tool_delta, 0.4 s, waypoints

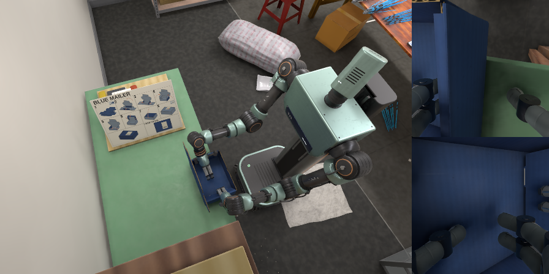R 37 1248 365, 28 82 -50, 28 -56 -78, 34, tips 0 -24 144, 12 27 147, -12 27 147. L 111 1245 233, -12 95 29, 35 32 -88, 59, tips 0 37 145, 12 -39 147, -12 -38 147. Base. Camera 2038, 2 90 43, 100 -2 0

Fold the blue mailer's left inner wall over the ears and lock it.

R501491510500501501530t500470504i500500500m500500500 L489501502499502499494t500493500i500500499m500501500 B500500500
